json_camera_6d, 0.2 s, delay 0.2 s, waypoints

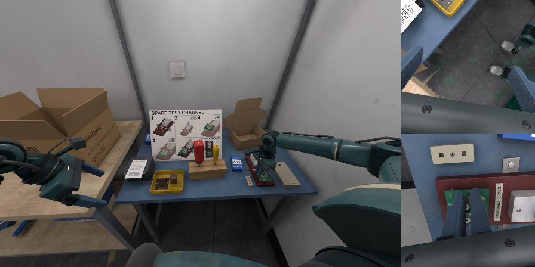R 294 193 675, 0 82 58, -21 -56 80, 7. L -306 163 406, 38 58 72, 53 50 -69, 110. Camera 1413, 0 -81 -59
{"right": {"position": [0.294, 0.193, 0.675], "rotation": [-0.978, 0.123, -0.169, -0.209, -0.565, 0.798], "gripper": 0.007}, "left": {"position": [-0.306, 0.163, 0.406], "rotation": [0.754, -0.645, 0.120, 0.533, 0.495, -0.686], "gripper": 0.110}}

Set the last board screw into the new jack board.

{"right": {"position": [0.293, 0.197, 0.678], "rotation": [-0.979, 0.117, -0.166, -0.203, -0.564, 0.801], "gripper": 0.000}, "left": {"position": [-0.306, 0.162, 0.405], "rotation": [0.756, -0.644, 0.116, 0.531, 0.499, -0.685], "gripper": 0.110}}
